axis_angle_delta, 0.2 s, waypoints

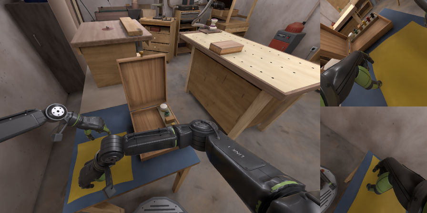R 221 234 40, 0 -1 -100, -29 96 -1, 27, tips 15 18 124, 15 77 126, 6 43 74, -10 40 66, -22 40 59. L 427 295 41, -1 0 -100, -28 96 0, 43, tips 15 -7 124, 15 -86 126, 7 -43 74, -10 -40 66, -22 -39 59. Base. Camera 104 2 579, 70 -2 -71, -2 -100 0

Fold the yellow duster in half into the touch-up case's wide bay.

right position: 0.2 0.0 -1.7; rotation: -0.31 -0.31 -0.90 0.9; gripper: 2.7; thumb: 0.0 0.0 0.0; middle: 0.0 0.0 0.0; ring: 0.0 0.0 0.0; little: 0.0 0.0 0.0
left position: 0.2 -0.2 -1.9; rotation: 0.18 -0.08 0.98 0.7; gripper: 3.2; thumb: 0.1 -0.9 0.0; index: 0.0 1.0 0.0; middle: 0.0 0.0 -0.1; ring: 0.0 0.0 0.0; little: 0.0 0.0 -0.1
base: -0.1 0.0 0.0
